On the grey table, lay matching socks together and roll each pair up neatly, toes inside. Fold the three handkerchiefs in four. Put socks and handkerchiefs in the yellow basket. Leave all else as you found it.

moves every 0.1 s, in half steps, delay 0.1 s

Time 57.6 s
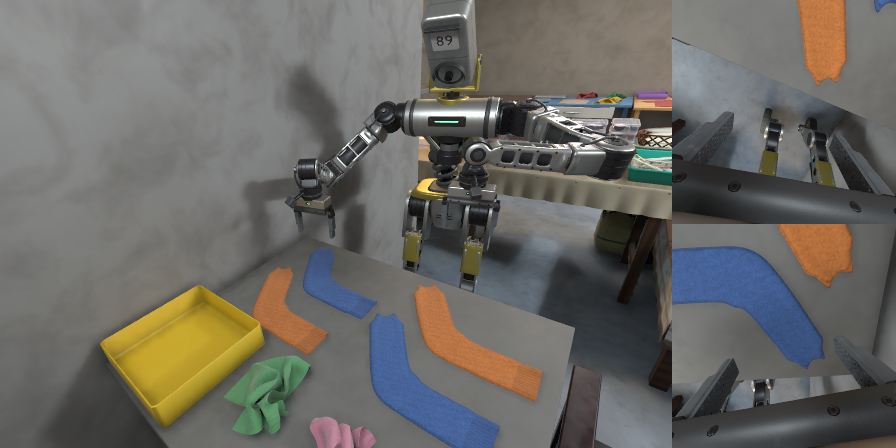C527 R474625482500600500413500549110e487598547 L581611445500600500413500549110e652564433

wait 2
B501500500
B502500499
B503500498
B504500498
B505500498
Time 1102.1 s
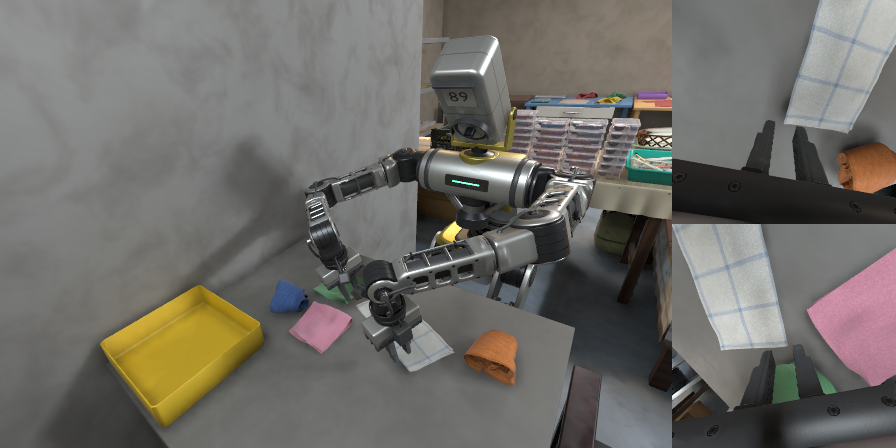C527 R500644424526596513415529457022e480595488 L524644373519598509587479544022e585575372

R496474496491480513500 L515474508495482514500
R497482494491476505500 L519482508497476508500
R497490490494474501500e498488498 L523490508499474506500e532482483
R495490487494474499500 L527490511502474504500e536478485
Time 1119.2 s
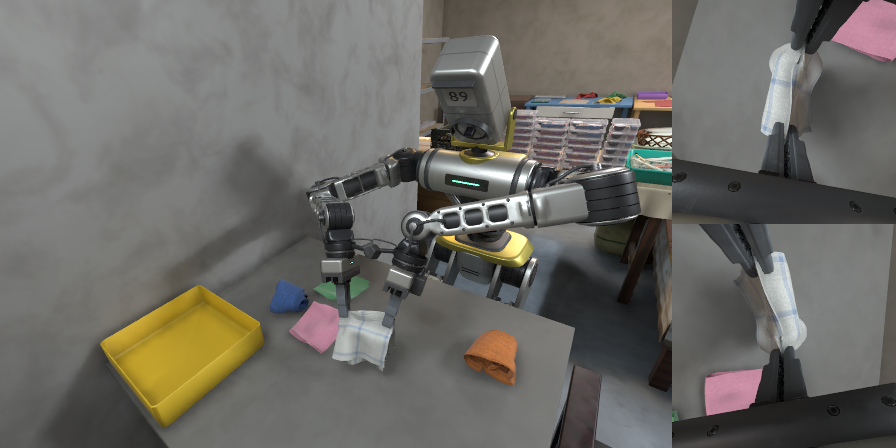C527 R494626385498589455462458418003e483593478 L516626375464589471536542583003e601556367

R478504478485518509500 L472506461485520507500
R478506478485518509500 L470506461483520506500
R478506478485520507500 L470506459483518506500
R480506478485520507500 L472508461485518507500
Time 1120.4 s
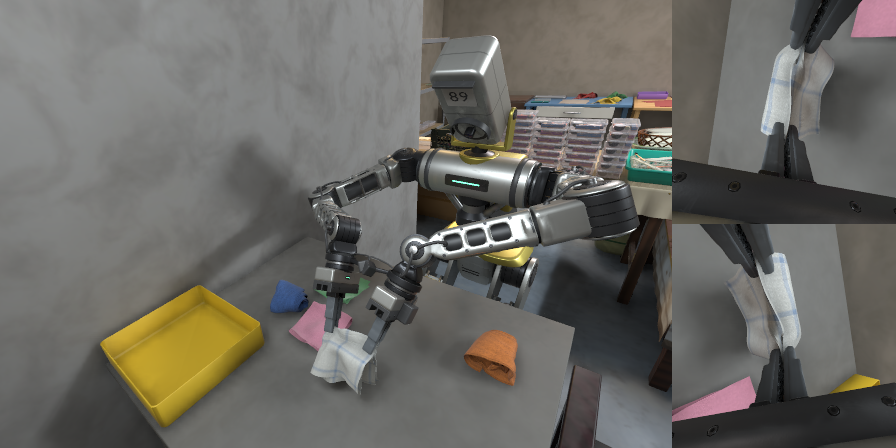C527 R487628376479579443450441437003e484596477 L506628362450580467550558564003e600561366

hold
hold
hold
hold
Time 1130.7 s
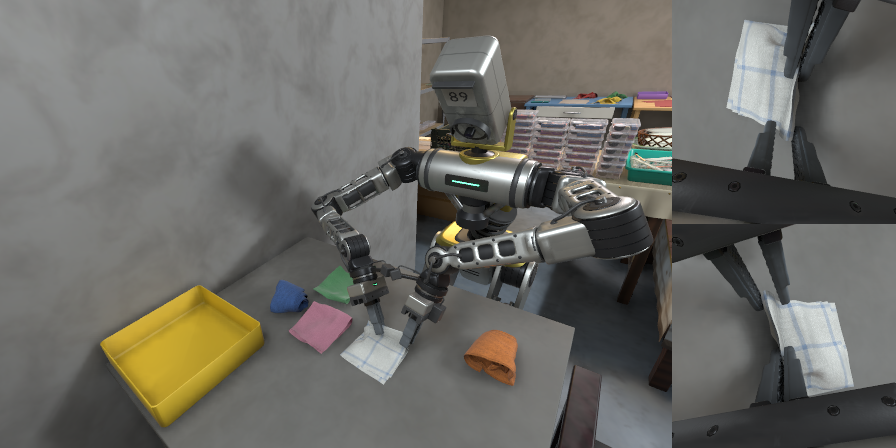C527 R516651396521579443442463427003e484611496 L530650386461590481557540572020e604567362

L532480481507500495500e539484490
L530478483509496495500
L528476485509490493500
L527476487511486491500
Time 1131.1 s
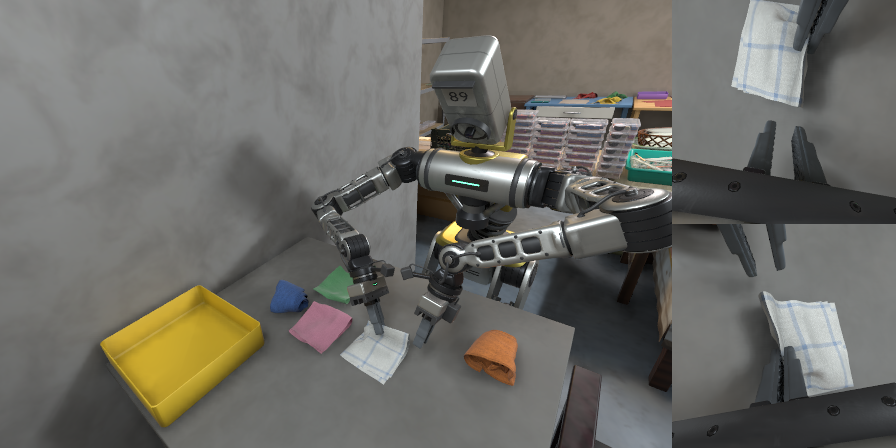C527 R516651396521579443442463427003e484611497 L536646382464592485557534574020e613564360

L527476487511482491500
L527476489511480489500
L527474491511480489500
L527474491511480491500
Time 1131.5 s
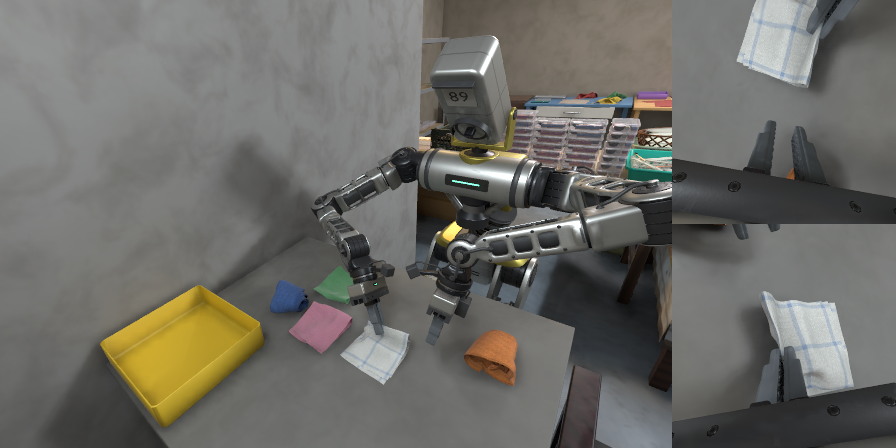C527 R516651396521579443442463427003e484611497 L542640379474596489548523584020e618561359

L529474493511480491500
L527472495511480489500
L525472494511482489500
L519480496509486493500
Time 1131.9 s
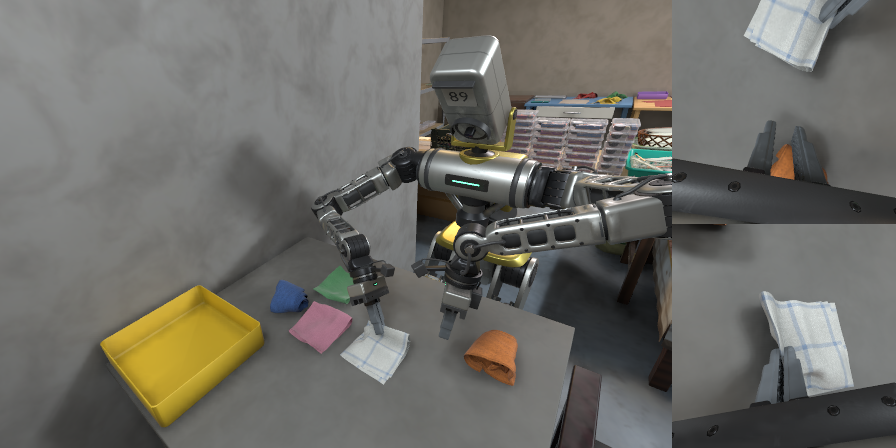C527 R516651396521579443442463427003e484611496 L548634378482598494537513592020e623559359

L512488497504492496500e508490503
L504494500502496498500
hold
hold
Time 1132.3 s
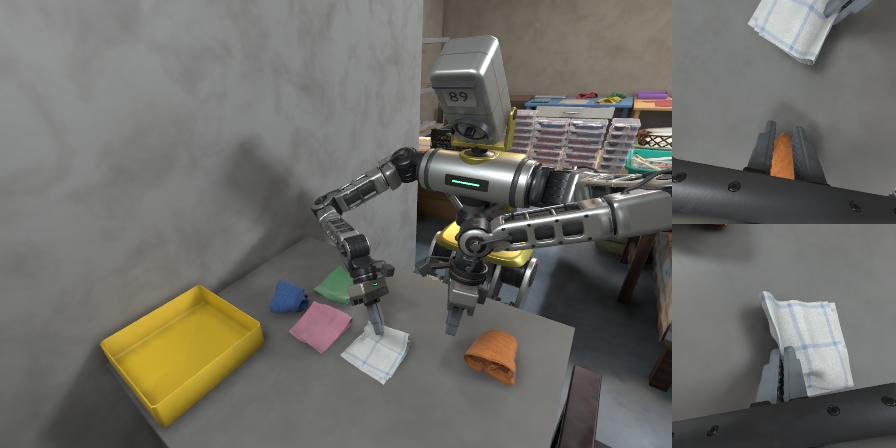C527 R516651396521579443442463427003e484611496 L551632377485599496531508595020e625557359

hold
R496494498
R495488493
R489478487
R486470481
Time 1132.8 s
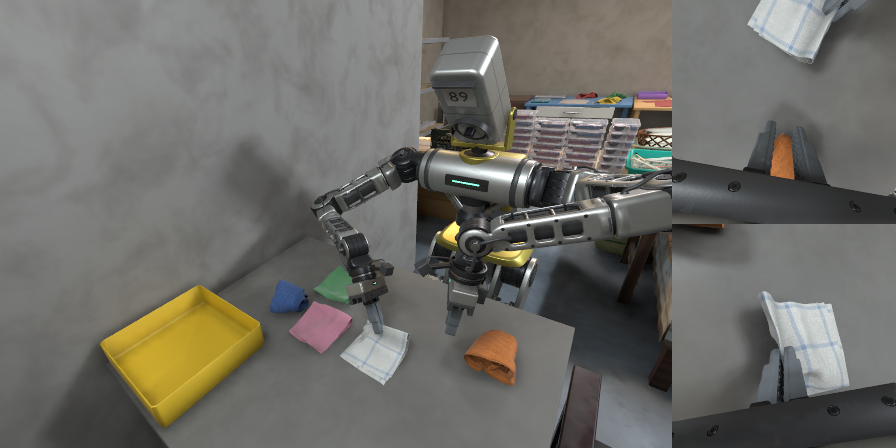C527 R515650395521579443442463427003e484611496 L550632377485599496532508595020e625557359

R482466480498500498500
R482466480
R482464482
R482462482500504500500
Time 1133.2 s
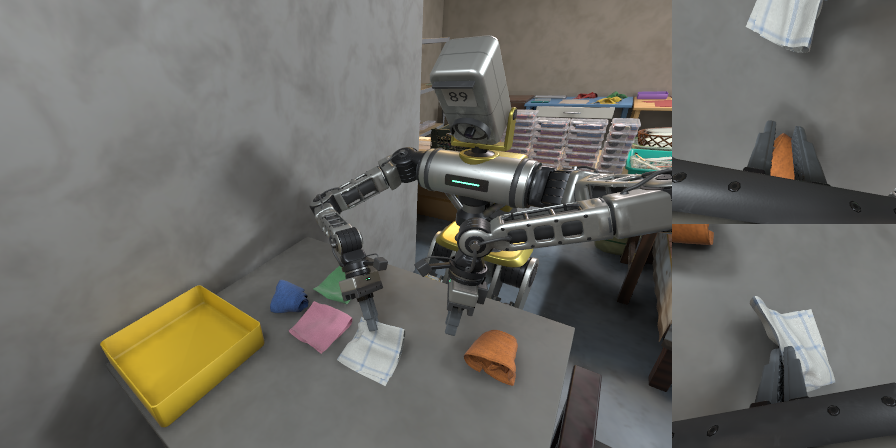C527 R511642391522578442442463428003e483608493 L550632377485599496532508594020e625557359

R481464484502506500500
R481462484502508498500
R479462484502508498500
R477462486500508498500e495474487
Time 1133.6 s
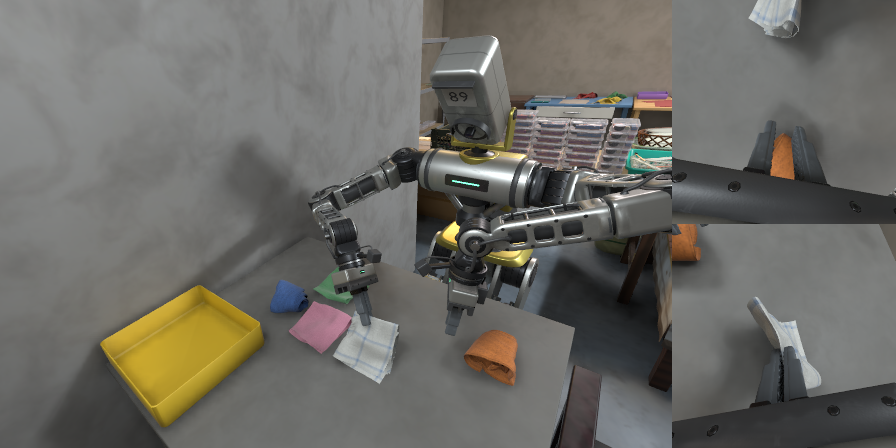C527 R507634387520579442438464430003e483604489 L550632377485599496532508594020e625557359

R477462490500508498500
R475464491502510500500
R477466492502510500500
R477468492500510498500
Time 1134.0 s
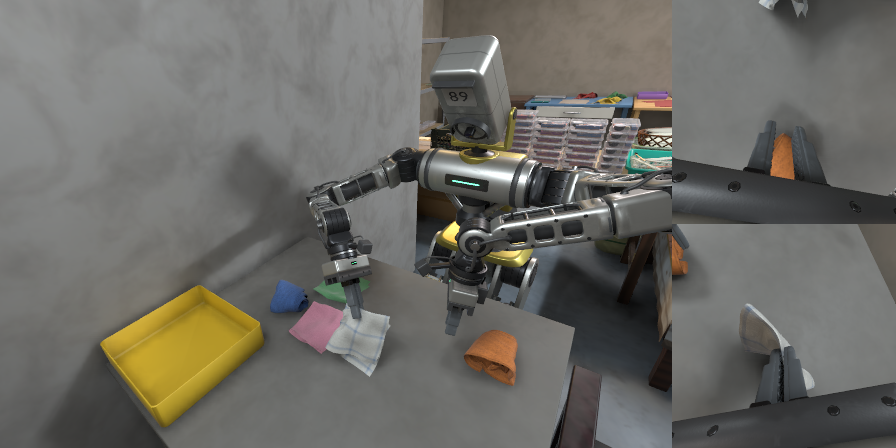C527 R502626385516580442434465434003e482599487 L550632377485599496532508595020e625557359

R475472493500514498500
R472472495500520500500
R472474499500522502500
R470474503500524500500
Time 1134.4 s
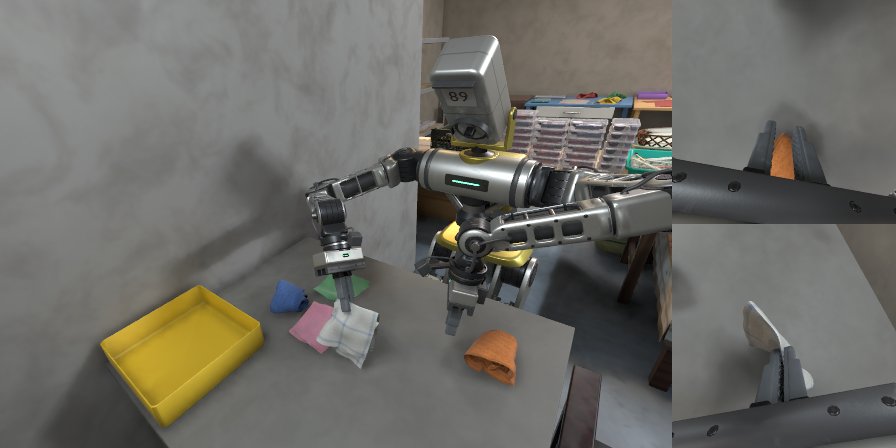C527 R497620383510579440426466442003e481596485 L550632377485599496532508594020e625557359

R465474505500524500500
R465476505500524500500
R463478508500524500500
R461478510500524500500
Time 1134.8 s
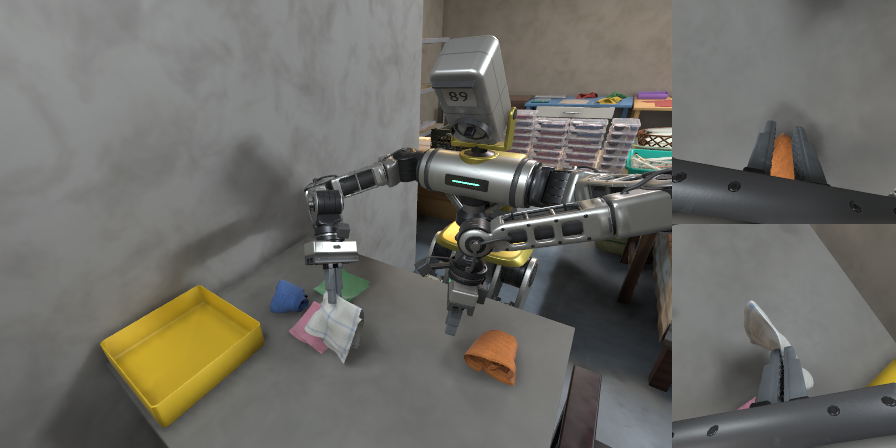C527 R490615384499579439417466456003e481593486 L550632377485599496532508594020e625557359

R459480512500522500500
R456482514500522500500
R456482516500524500500
R458484518500524500500
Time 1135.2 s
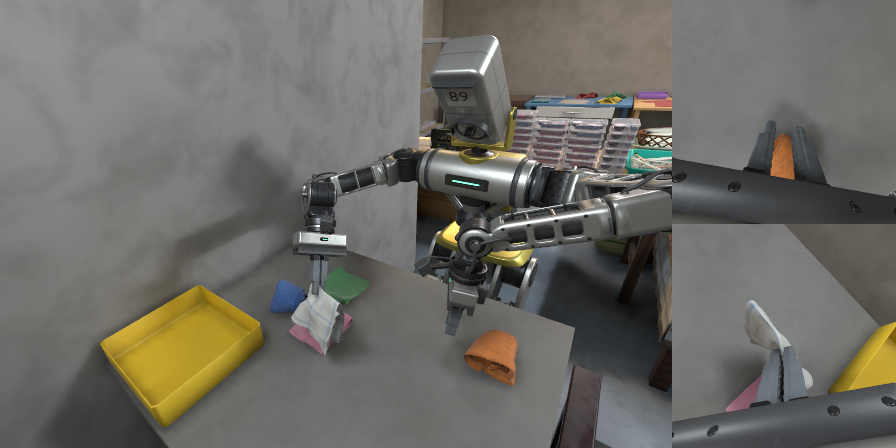C527 R480610387489580440411466471003e480590488 L550632377485599496532508594020e625557359

R468488515500518500500
R479494508500510500500
R490496503
hold
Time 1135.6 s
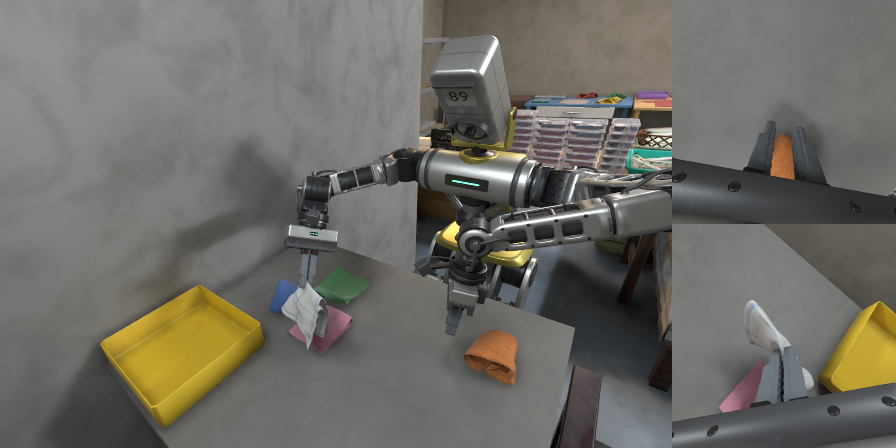C527 R474608390483580442408466481003e479589489 L550632377485599496532508595020e625557359

hold
hold
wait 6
R494498501500504500500
R484496500500508500500
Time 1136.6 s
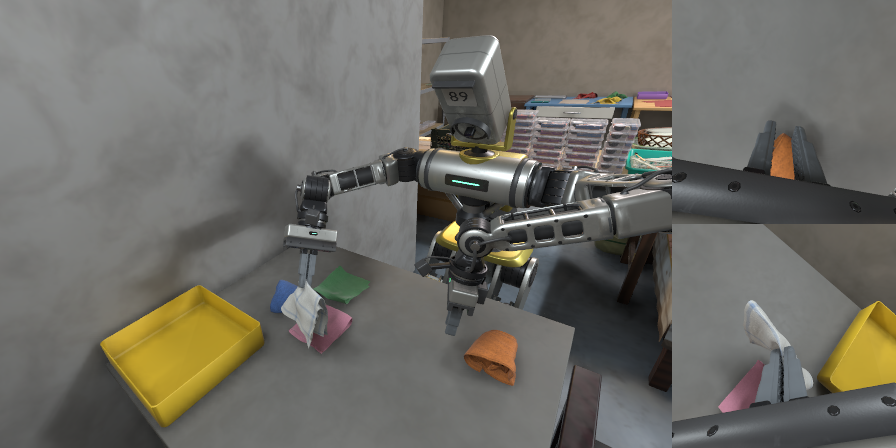C527 R474608390483580442408466481003e479589490 L550632377485599496532508595020e625557359

R468492503500514500500
R457490506500518500500
R451490507500520500500
R449490507500520502500
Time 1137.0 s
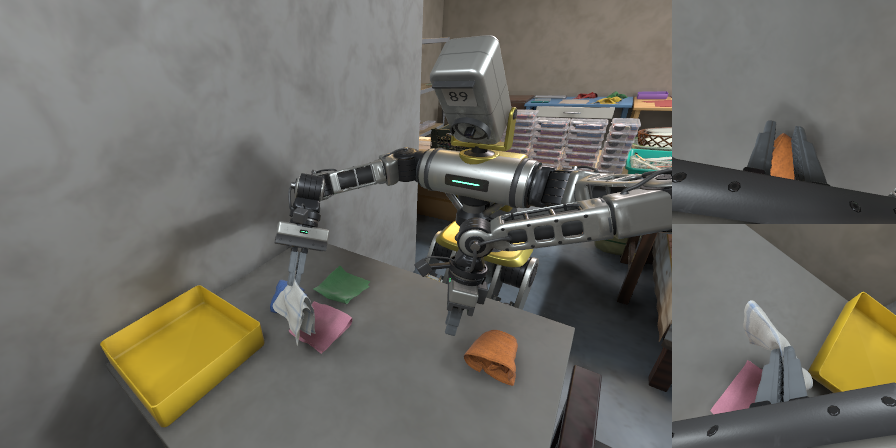C527 R467606391477580444406466491003e479588489 L550632377485599496532508594020e625557359

R449492507500520502500
R451492507500522500500e500486498
R451494507500522500500
R451494509500520500500
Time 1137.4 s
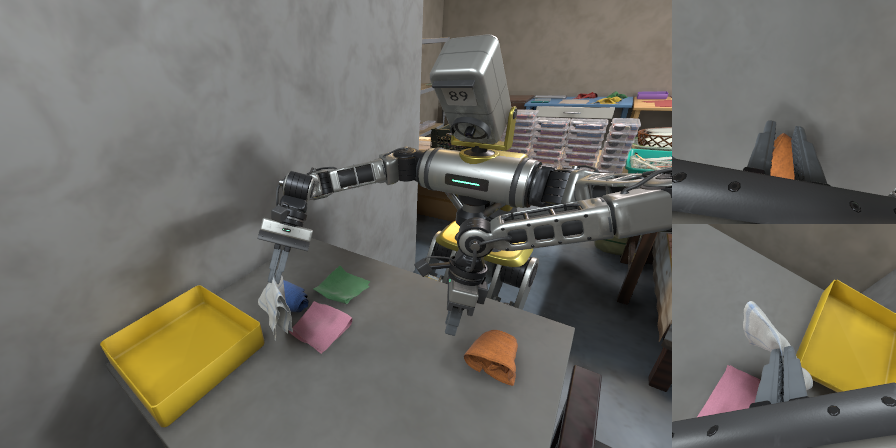C527 R456604392468580449406466506003e479586488 L550632377485599496532508595020e625557359

R451496511500520500500
R451494511500520500500
R451496511500522502500
R451498511500522502500
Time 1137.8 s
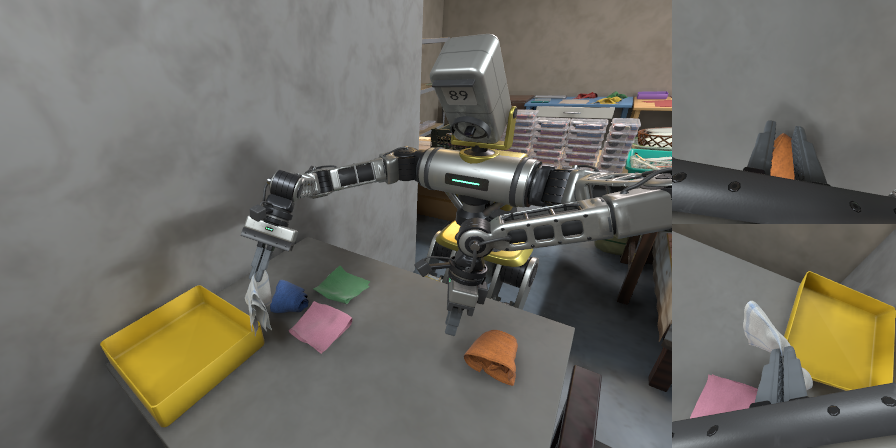C527 R445603394461580454408466520003e479584487 L551632377485599496532508595020e625557359

R453500511500520500500
R452500513502520500500
R450500513502518502500
R450500513501514506500
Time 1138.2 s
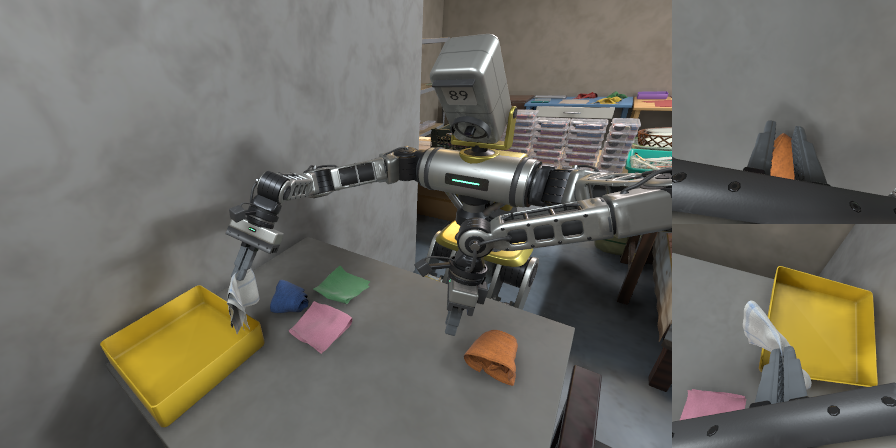C527 R435604397454580461412465533003e480583484 L550632377485599496532508594020e625557359

R448502515503512506500
R446504517503512506500
R446506517503512506500
R448506517503514506500
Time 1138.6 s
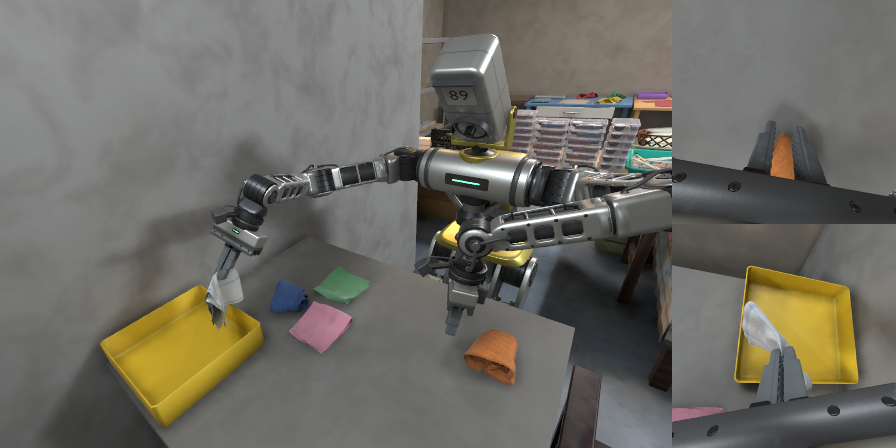C527 R425604400448579467416462539003e481581482 L550632377485599496532508594020e625557359

R450506517501514506500
R450508517501512506500
R454510518503512506500
R458512518503512506500
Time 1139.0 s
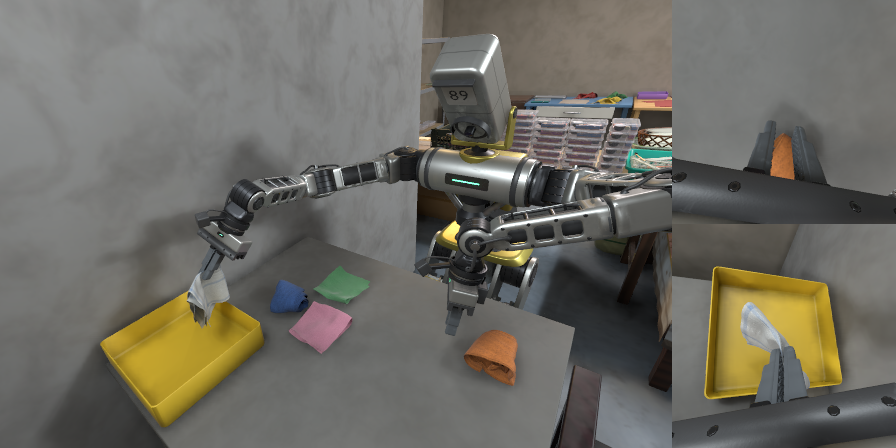C527 R413606404441577474423457547003e482581478 L550632377485599496532508594020e625557359

R464512517503512506500
R468514519503512506500
R472520515502508504500
R476528516502504502500
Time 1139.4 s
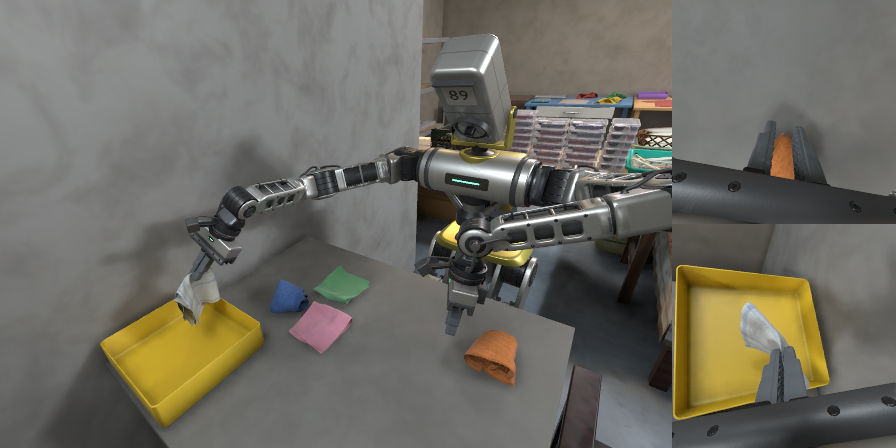C527 R405609408436575481429453552003e483580475 L550632377485599496532508594020e625557359

R478538516502504502500
R480544516
R481552512502502502500
R483552512502502502500
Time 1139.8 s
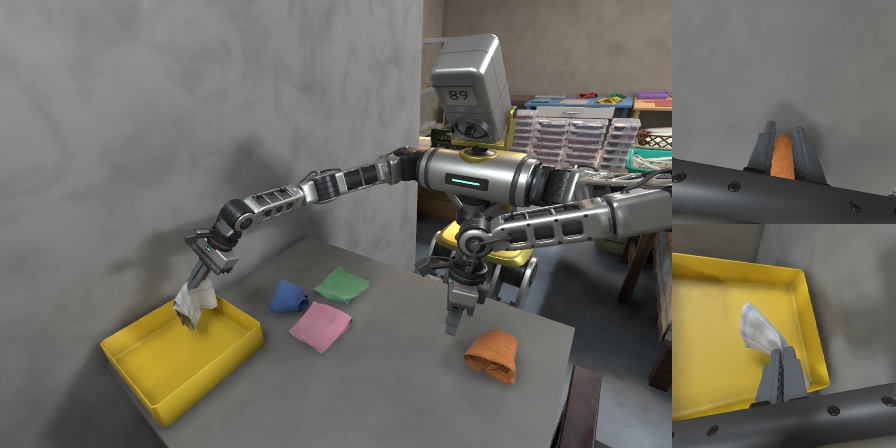C527 R401616411435574483431451553003e484583474 L550632377485599496532508594020e625557359

R491540507502502502500
R496526504500502502500
hold
hold
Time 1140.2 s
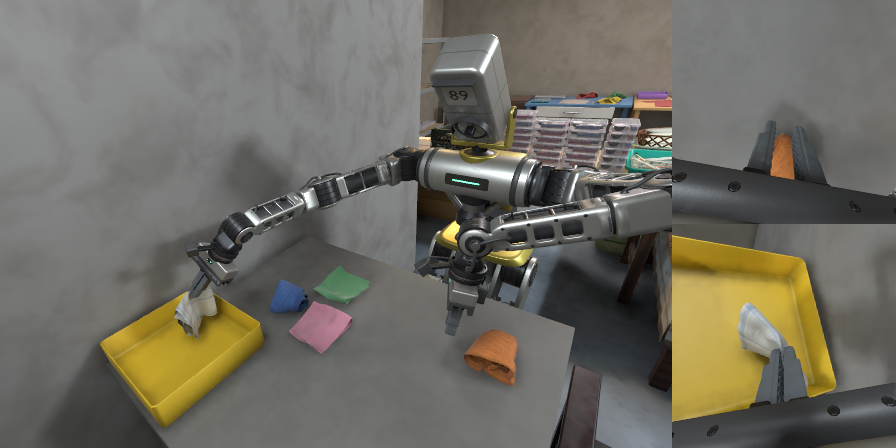C527 R399625413434573485432450554003e484587473 L550632377485599496532508595020e625557359

R500500500
hold
hold
hold
